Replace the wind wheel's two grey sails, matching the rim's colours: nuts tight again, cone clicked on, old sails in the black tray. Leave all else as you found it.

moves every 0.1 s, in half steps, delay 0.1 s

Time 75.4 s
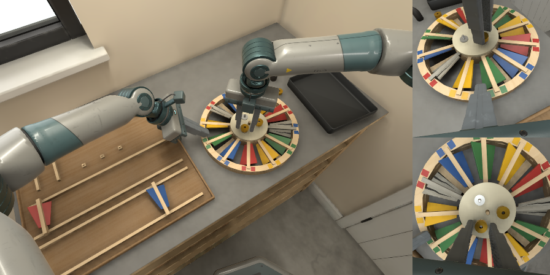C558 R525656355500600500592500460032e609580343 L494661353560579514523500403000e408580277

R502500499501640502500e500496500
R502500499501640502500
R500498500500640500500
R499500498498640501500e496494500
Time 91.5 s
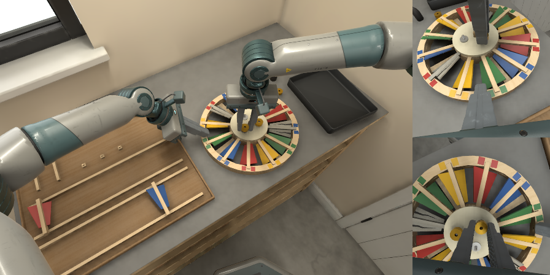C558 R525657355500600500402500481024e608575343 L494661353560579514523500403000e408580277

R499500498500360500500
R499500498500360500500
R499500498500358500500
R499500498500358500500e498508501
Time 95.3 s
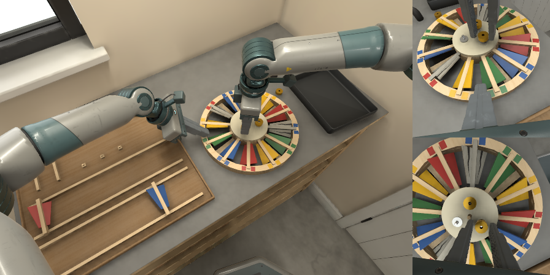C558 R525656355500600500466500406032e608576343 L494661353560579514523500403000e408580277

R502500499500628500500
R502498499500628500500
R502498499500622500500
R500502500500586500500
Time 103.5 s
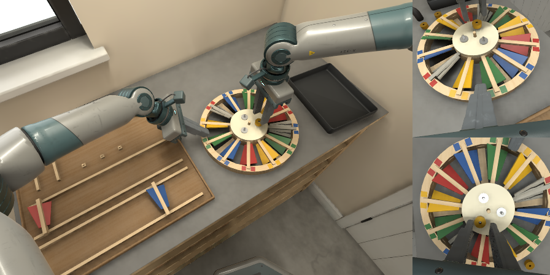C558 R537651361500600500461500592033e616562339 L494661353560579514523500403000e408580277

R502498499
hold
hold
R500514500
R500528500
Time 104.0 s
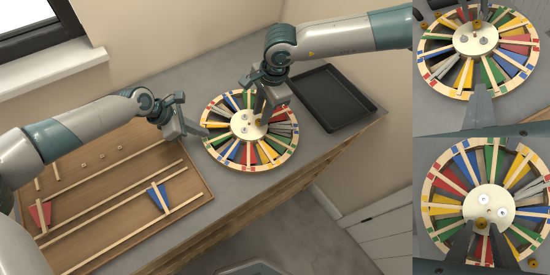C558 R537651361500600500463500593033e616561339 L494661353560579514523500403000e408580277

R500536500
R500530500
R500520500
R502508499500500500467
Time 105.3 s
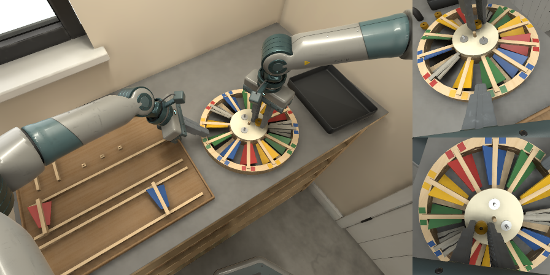C558 R537658361500600500421500561025e616566341 L494661353560579514523500403000e408580277

R500498500500362500500e503518503
R500498500500362500500
R500498500500362500500
R500498500500364500500e501514502
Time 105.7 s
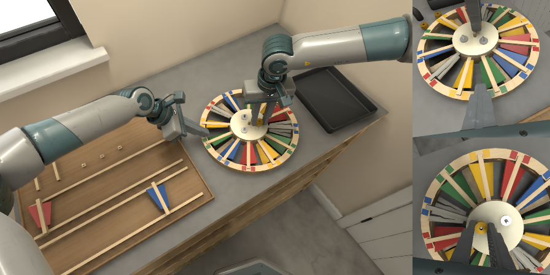C558 R537658361500600500404500472025e617570341 L494661353560579514523500403000e408580277

R500498500500364500500
R500498500500364500500
R500498500500364500500
R500498500500364500500e501514502
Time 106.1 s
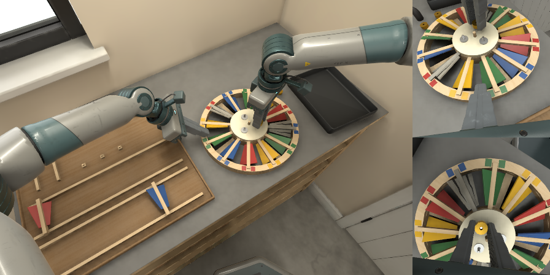C558 R537658361500600500447500415025e617572341 L494661353560579514523500403000e408580277

R500498500500364500500
R500498500500364500500
R500498500500364500500e496508502
R499498498500364500500
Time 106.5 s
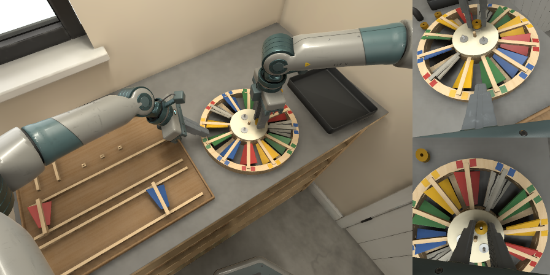C558 R537658361500600500527500404025e618574341 L494661353560579514523500403000e408580277

R499498498500364500500
R499498498500364500500
R499498498500364500500
R499498498500364500500e496508502
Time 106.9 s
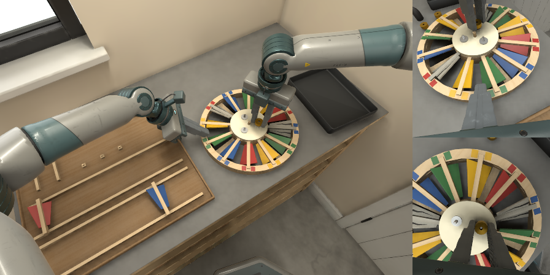C558 R537658361500600500593500464025e618576342 L494661353560579514523500403000e408580277

R499498498500364500500
R499498498500364500500
R499498498500364500500
R499498498500366500500e498506501
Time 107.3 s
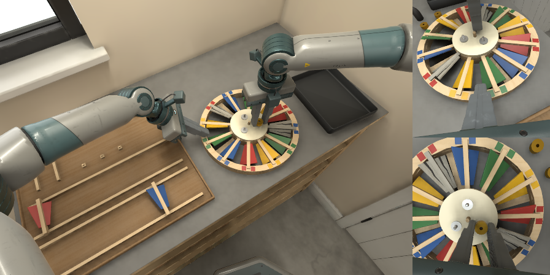C558 R537658361500600500589500545025e619578342 L494661353560579514523500403000e408580277

R501498497500400500500
R502498499500446500500
hold
R502498499500496500500
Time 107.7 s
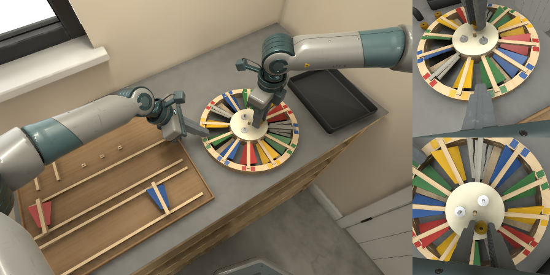C558 R536658361500600500562500579025e619578342 L494661353560579514523500403000e408580277

hold
hold
R500498500500500500510
R500498500500500500507
hold
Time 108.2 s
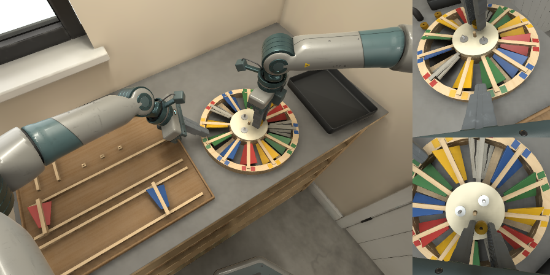C558 R536658361500600500561500579027e619578342 L494661353560579514523500403000e408580277

hold
hold
R501494497
R501488497500504500500
R501486497500538500500
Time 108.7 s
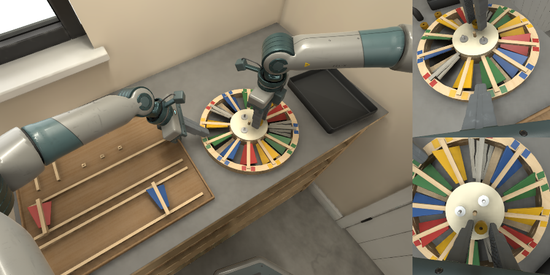C558 R536657361500600500561500579032e619578342 L494661353560579514523500403000e408580277

R501490497500582500500
R501496497500616500500
R502498499500632500500e496492500
R500500500500636500500
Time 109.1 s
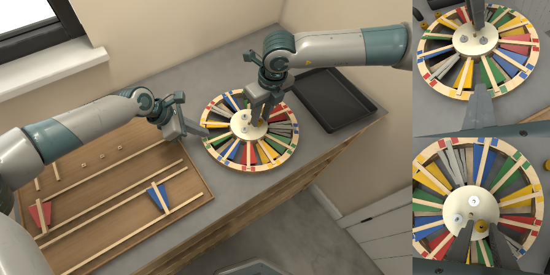C558 R537656361500600500591500540032e619576342 L494661353560579514523500403000e408580277

R500498500500636500500
R499498498500636500500
R502498499500636500500e496490500
R501500497500636500500
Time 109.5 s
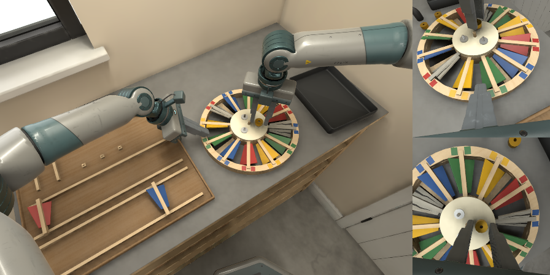C558 R536656361500600500591500459032e618575341 L494661353560579514523500403000e408580277

R502500499500636500500
R499500498501636502500
R500498500501636502500e497490499
R500498500500636500500
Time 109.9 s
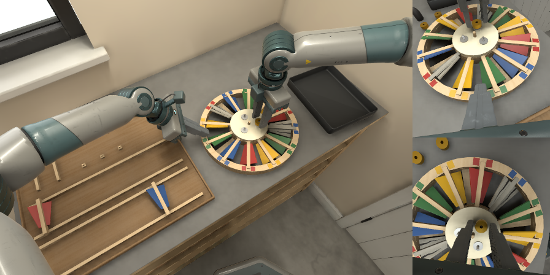C558 R536656361500600500522500402032e618573341 L494661353560579514523500403000e408580277

R502498499500636500500
R499498498500636500500e491488499
R501500497500636500500
R501498497500636500500
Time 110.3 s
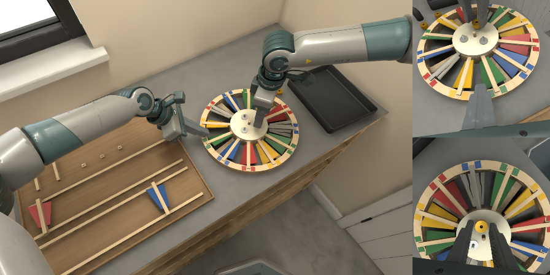C558 R536656361500600500451500413032e618571341 L494661353560579514523500403000e408580277

R502498499500636500500
R502498499500636500500e493486499
R500500500500636500500
R500498500500636500500
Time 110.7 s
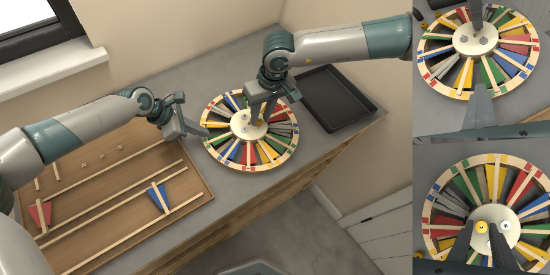C558 R537656361500600500403500477032e617568341 L494661353560579514523500403000e408580277

R499498498500638500500
R499498498500640500500e490482498
R501498497500642500500
R502500499500638500500
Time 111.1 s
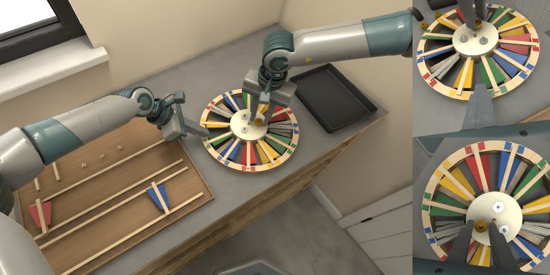C558 R536656361500600500418500558032e616565340 L494661353560579514523500403000e408580277

R500504500500604500500
R501512497
R501510497500520500500
R501506497500504500468
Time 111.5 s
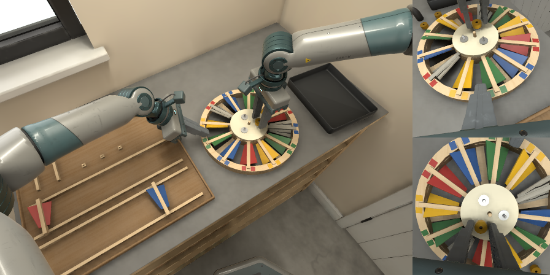C558 R536657361500600500462500593032e615564340 L494661353560579514523500403000e408580277

hold
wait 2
R502500499500496500500
R502500499500460500500
R502500499500414500500e497512503
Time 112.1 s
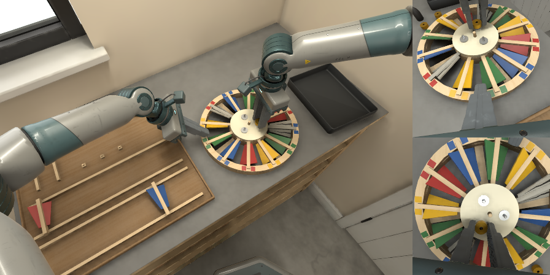C558 R536657361500600500462500593024e615564340 L494661353560579514523500403000e408580277

R502500499500378500500
R500500500500366500500
R500500500500364500500
R500500500500364500500
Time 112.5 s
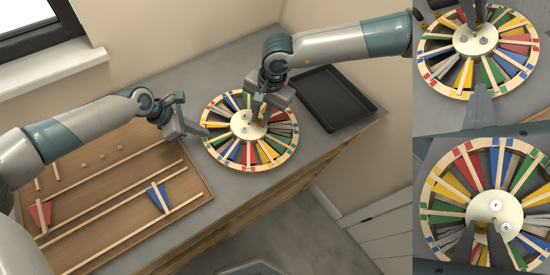C558 R537657361500600500416500554023e616566340 L494661353560579514523500403000e408580277

R500500500500364500500e497516503
R500500500500364500500
R500500500500364500500
R500500500500364500500
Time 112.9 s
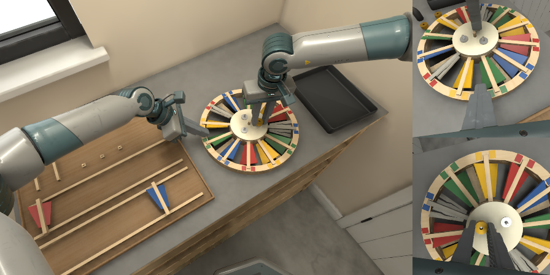C558 R537657361500600500403500474023e617568341 L494661353560579514523500403000e408580277

R500500500501364502500e499514503
R500500500501364502500
R500500500501364502500
R500500500501364502500
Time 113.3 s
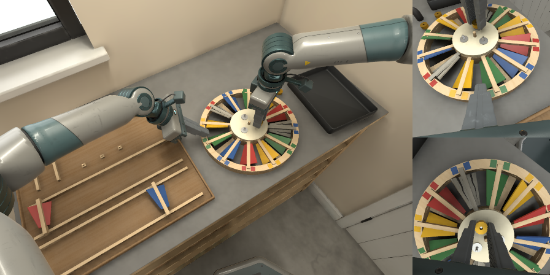C558 R537657361500600500463500407023e617571341 L494661353560579514523500403000e408580277

R500500500500364500500
R500500500500364500500e501514502
R500500500500364500500
R500500500500364500500
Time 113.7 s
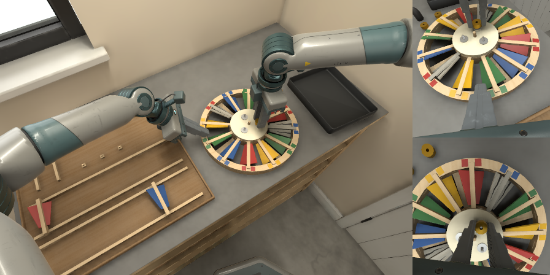C558 R537657361500600500535500406023e618573341 L494661353560579514523500403000e408580277

R500500500500364500500e501514502
R500500500500364500500
R500500500500364500500
R500500500500364500500e496510502
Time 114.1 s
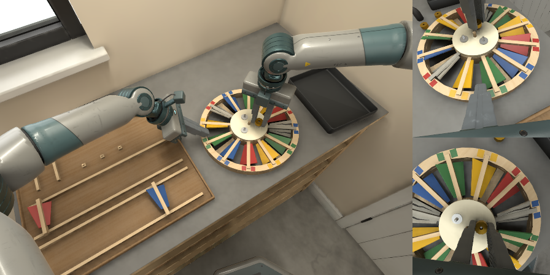C558 R537657361500600500593500462023e618575342 L494661353560579514523500403000e408580277

R500500500500364500500
R500500500500364500500
R500500500500364500500
R500500500500396500500e498506501
